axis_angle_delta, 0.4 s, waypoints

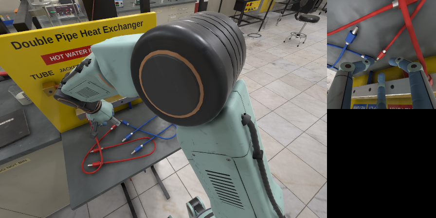R 497 157 981, 29 -23 -93, 86 49 14, 39, tips 0 -27 147, 24 14 146, -24 13 147. Base. Head -31 46. Camera 44 168 1462, 59 -36 -72, -52 -86 0

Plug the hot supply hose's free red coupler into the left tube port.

position: 0.3 0.1 -0.8; rotation: 0.59 -0.21 0.78 0.2; gripper: 3.9; thumb: 0.0 0.1 0.0; index: 0.0 0.0 0.0; middle: 0.0 0.0 0.0
base: 0.0 0.0 0.0
